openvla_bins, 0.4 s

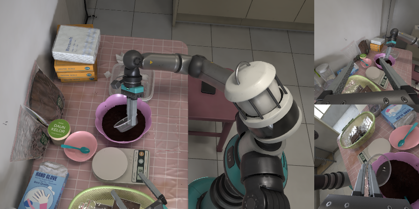R -94 62 1301, -4 96 29, -69 -23 68, 7. L -79 227 989, -56 -52 64, 82 -48 32, 80. Camera 1326, 6 -52 -85

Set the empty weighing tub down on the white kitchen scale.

125 161 117 165 84 125 17 128 128 128 128 128 128 255
